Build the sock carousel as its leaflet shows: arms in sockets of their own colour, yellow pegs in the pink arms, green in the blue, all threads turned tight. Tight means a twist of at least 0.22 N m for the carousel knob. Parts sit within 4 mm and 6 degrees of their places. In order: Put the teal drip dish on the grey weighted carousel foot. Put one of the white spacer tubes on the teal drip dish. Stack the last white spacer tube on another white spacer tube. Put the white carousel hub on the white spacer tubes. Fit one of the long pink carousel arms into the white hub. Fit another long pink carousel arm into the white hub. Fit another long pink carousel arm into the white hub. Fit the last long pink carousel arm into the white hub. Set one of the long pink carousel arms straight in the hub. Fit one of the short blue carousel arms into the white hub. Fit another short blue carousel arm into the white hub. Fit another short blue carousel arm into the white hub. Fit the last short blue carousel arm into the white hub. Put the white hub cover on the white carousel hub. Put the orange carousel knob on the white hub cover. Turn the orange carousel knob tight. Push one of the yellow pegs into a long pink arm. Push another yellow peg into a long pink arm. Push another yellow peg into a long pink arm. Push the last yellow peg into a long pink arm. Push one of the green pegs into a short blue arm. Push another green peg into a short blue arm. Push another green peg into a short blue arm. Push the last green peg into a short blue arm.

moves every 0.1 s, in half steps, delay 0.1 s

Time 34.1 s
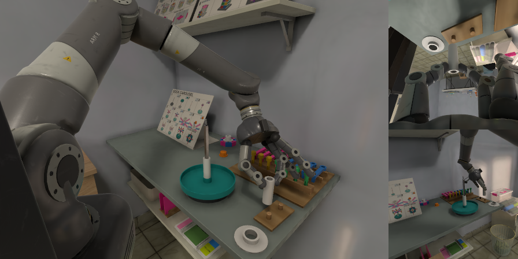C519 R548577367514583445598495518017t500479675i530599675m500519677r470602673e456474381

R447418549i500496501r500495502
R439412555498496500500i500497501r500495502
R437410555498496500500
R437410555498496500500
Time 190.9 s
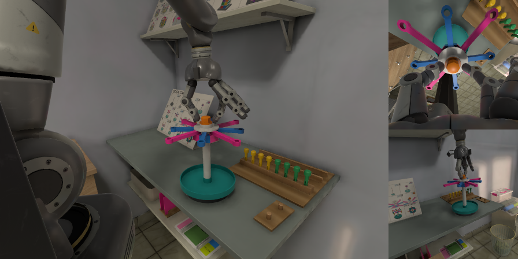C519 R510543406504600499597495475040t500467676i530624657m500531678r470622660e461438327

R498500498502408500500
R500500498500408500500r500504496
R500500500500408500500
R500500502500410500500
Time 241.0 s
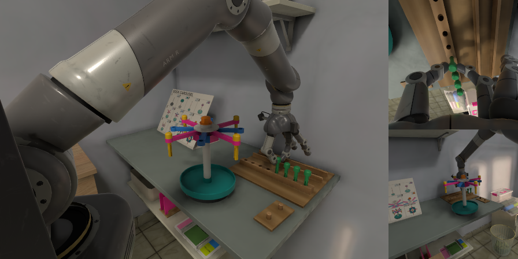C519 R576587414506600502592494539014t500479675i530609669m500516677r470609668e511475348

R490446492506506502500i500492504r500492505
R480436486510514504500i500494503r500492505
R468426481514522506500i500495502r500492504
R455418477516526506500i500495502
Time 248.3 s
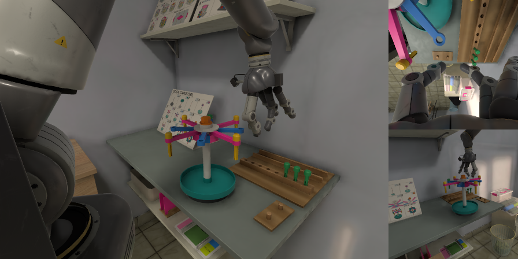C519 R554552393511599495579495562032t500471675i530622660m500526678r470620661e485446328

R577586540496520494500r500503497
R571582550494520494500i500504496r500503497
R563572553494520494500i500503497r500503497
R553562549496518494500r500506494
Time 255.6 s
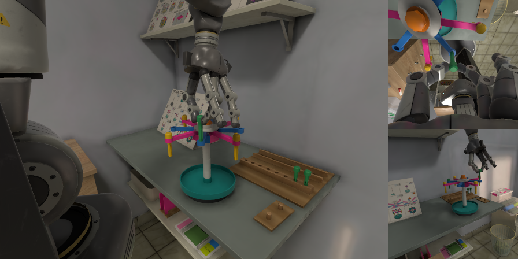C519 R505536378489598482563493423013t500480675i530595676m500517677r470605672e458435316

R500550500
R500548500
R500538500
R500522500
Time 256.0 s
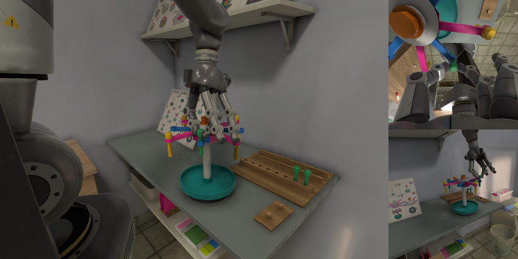C519 R505547378489598482563493423013t500480675i530595676m500517677r470605672e460436319

R500508500
R500502500
hold
hold
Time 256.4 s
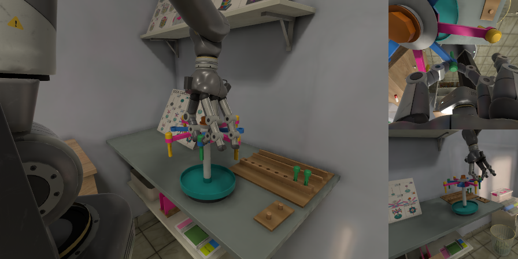C519 R505550378489598482563493423013t500480675i530595676m500517677r470605672e461436320

R500500500t500519492m500470485r500502499
R500498500t500507498m500489496r500501500
Rt500499500m500501500
R500496500t500498500m500502500
R500490500t500497500m500502500
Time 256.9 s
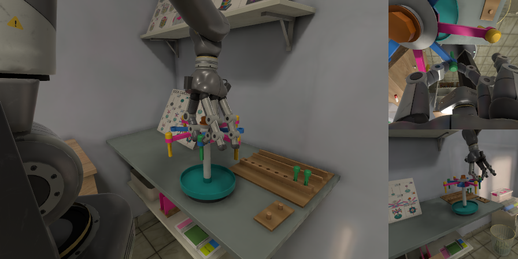C519 R505550378489598482563493423016t500479675i530595676m500519678r470606672e461436320

R502482500t500496500m500503500
R506470504500496500500t500493500i500514492m500506500r500509494
R518458510502492500500t500495500i500517491r500514489
R538450517504482496500i500517490r500511492
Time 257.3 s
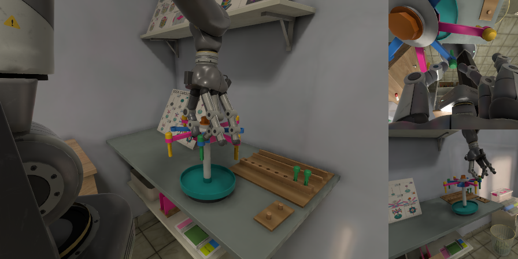C519 R505546379489598482564493424025t500475675i530598675m500523678r470607671e460436319

R560452521506472494500i500515490r500509493
R585466522508460494500i500513490r500508493e528506507
R603482522512450492500
R610504514516446492500r500504496
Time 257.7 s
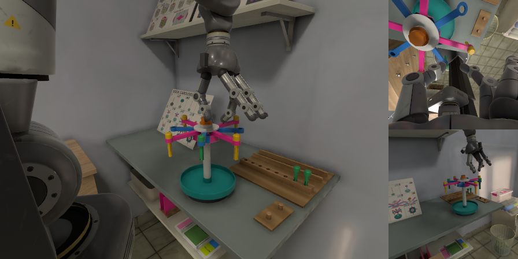C519 R518536383497599485579493439031t500472676i530621661m500526678r470621661e463437319

R608526510516442492500i500503497r500505496
R604548506516442494500r500503497
R602564506514442496500i500504496r500504496
R594576508510442498500r500502498
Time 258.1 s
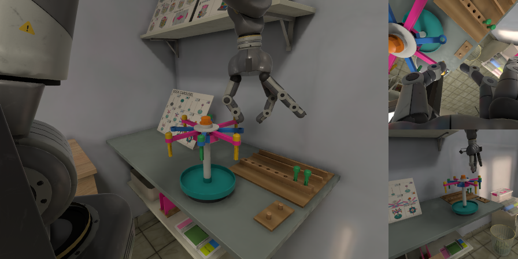C519 R543541386505600497597494477031t500472676i530622660m500526678r470623659e473439322

R588582512508444500500e586538516
R582586520506448500500e592548518
R581588524502450498500
R579588534500452496500
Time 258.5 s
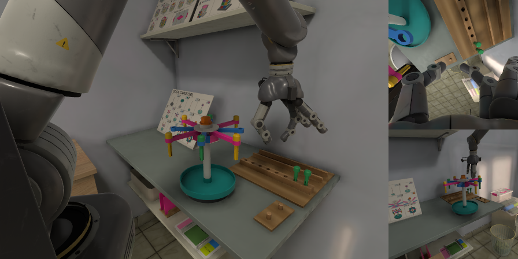C519 R563558389504600504598495520031t500471676i530622660m500526678r470625657e492448327

R577584540500456496500
R571572538498462496500
R561558537498468496500
R543540529500478496500
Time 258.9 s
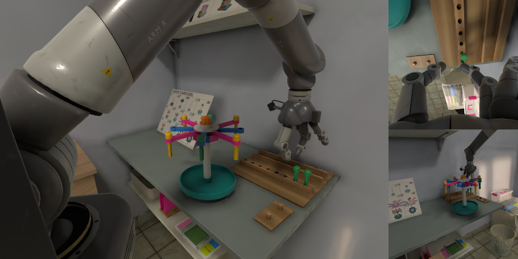C519 R580576396503600504585495552031t500471676i530622660m500526678r470625657e510465335

R526524519500488496500
R510510510500494498500
hold
hold
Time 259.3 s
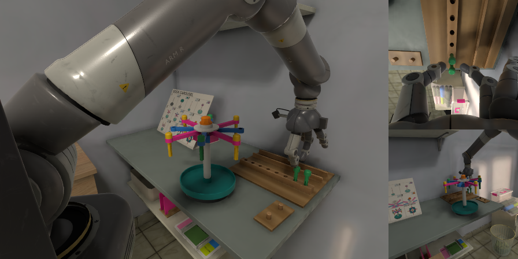C519 R587582401504600503578495562031t500471676i530622660m500526678r470625657e516473339

hold
R500510500
R500522500500500498500
R500530500
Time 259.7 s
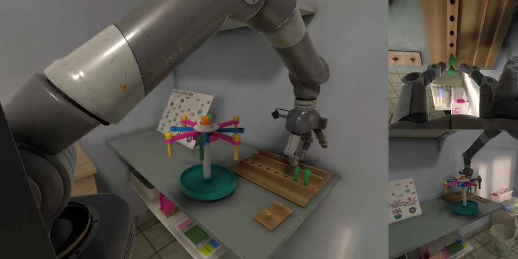C519 R587583401504600504578494562031t500471676i530622660m500526678r470625657e516473339

R498532500
R500526500
R500518500
hold
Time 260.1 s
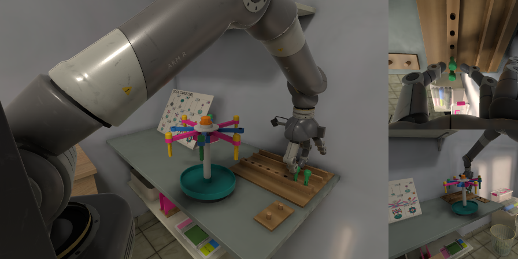C519 R587589401505600503578494562031t500471676i530622660m500526678r470625657e517476340

hold
hold
hold
Rt500503500i500503497m500496500
Rt500504500
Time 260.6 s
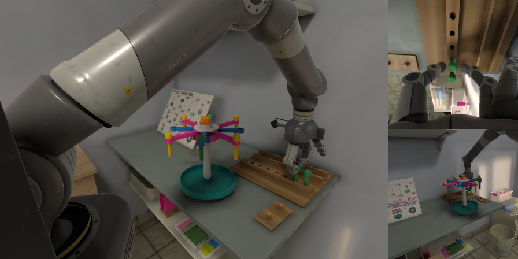C519 R587590401505600504578494562031t500471676i530622660m500526678r470625657e517476340

Rt500504500m500496500
Rt500504500m500496500
Rt500504500m500496500
Rt500504500m500496500
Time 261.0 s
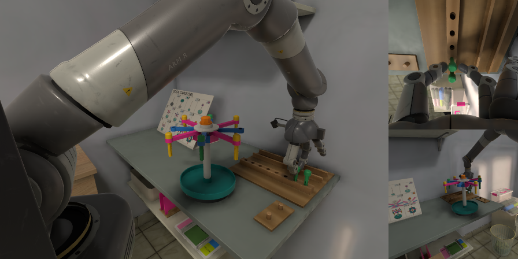C519 R587590401505600504578494562023t500476675i530621660m500522678r470625657e517476340

Rt500504500m500495500
Rt500504499i500503497m500493498r500499501
Rt500513495i500500499m500478490r500494505
Rt500523489i500497503m500465481r500493506
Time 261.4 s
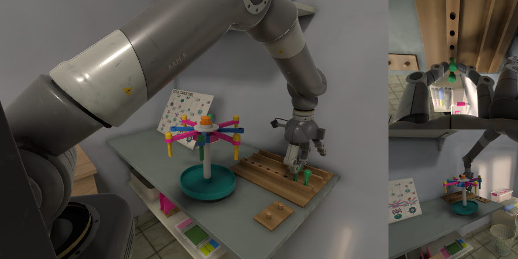C519 R587590401505600504578494562017t500478676i530620661m500518678r470624657e517476340

Rt500525488i500494505m500462479r500492506
R500494500t500526488i500494505r500492506
R500488500i500493505r500492506
R498476500i500495504r500492505
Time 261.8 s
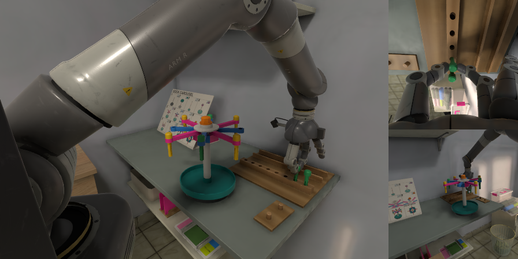C519 R587589401505600504578494562014t500480675i530613667m500517677r470615665e517476340

R496466500i500496503m500462479r500492505e494484486
R490456496r500492505e488476482
R480448492500498500500r500492505
R458444487500494498500r500492505
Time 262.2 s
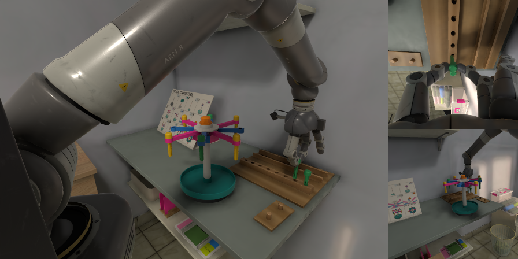C519 R585581400505600504578494562014t500480675i530608670m500517677r470605671e515472338

R438442479498492498500r500493504
R423440474498490500500
R417438470498488500500
R417432470496488500500
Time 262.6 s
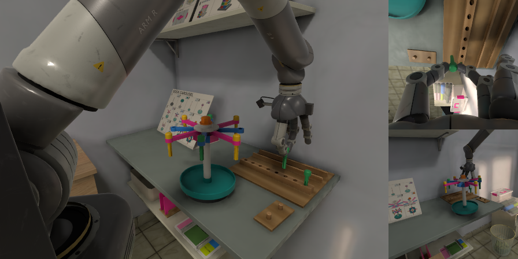C519 R571568396507600504573492568014t500480675i530608670m500517677r470597676e504459332

R419426474496486500500
R426420484496486500500
R434414493498488502500
R438412509498488502500
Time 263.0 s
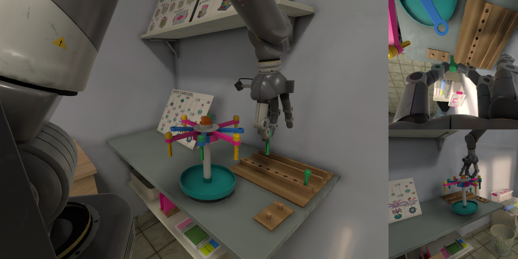C519 R554551391508600503566492575014t500480675i530608670m500517677r470597676e487445324

R441418523498490504500
R445434533500492504500
R453452537500494504500
R463472531500496504500
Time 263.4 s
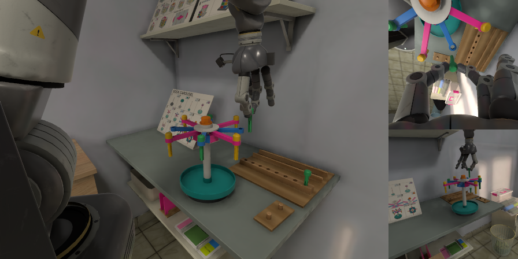C519 R541535396507600504560493579014t500480675i530608670m500517677r470597676e475440321

R476488523
R490496510502500502500
hold
R500500500500500502500
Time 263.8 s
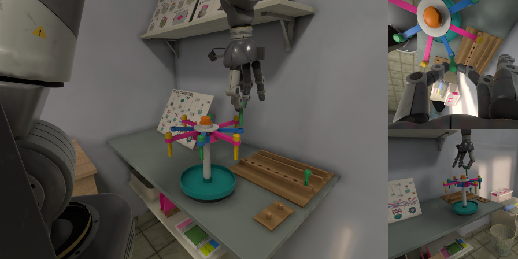C519 R536532400505600505560493580014t500480675i530608670m500517677r470597676e474440321

hold
hold
R500502500
R500506498
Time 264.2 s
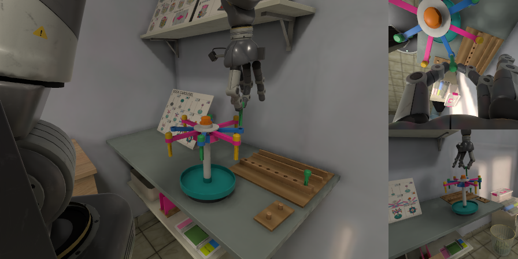C519 R536532400505600505560494580014t500480675i530608670m500517677r470597676e474440322

R500512498502500502500
R502514500
R502520500e512502498
R500526500
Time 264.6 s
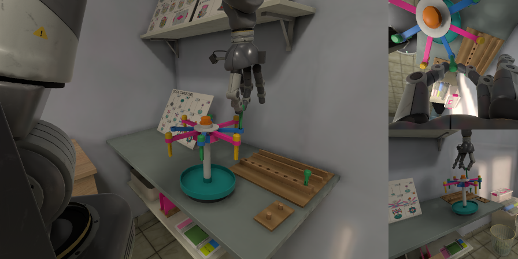C519 R537535400504600506560493580014t500480675i530608670m500517677r470597676e475440322

R500538498
R498548500
R500550500
R500544500
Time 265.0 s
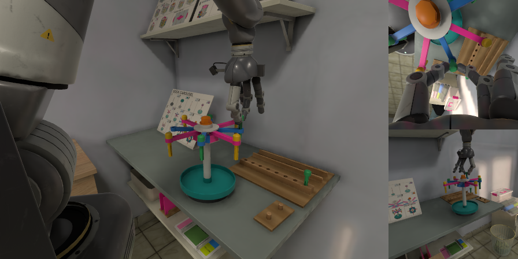C519 R537544400504600505560494580014t500480675i530608670m500517677r470597676e478441322

R500530500
R500514500
R500504500
hold
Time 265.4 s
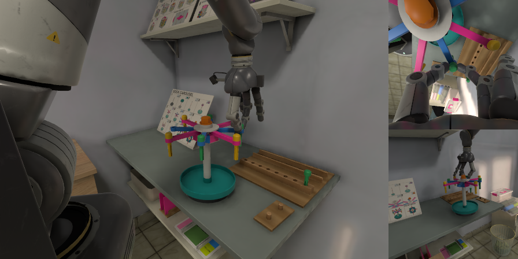C519 R537550400504600505560493580014t500480675i530608670m500517677r470597676e480442324

hold
Rt500513495m500480492
R500498500t500501500m500499500
Rt500498500m500501500
R500496500t500497500m500502500
R500490500t500497499m500502499
R502484498t500495500i500505497m500506500r500508496
